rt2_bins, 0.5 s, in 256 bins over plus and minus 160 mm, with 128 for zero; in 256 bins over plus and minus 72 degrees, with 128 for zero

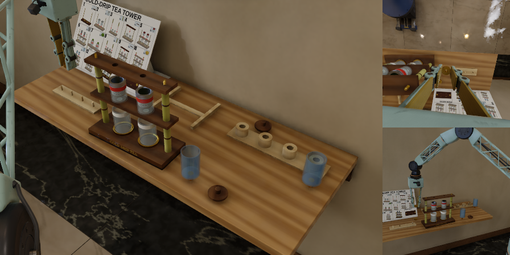R 812 460 250, 1 0 -100, 34 94 1, 29. Base. Camera -164 -387 957, 72 30 -63, 39 -92 0

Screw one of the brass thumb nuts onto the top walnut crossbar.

0 131 83 210 128 128 150 229 128 128 128
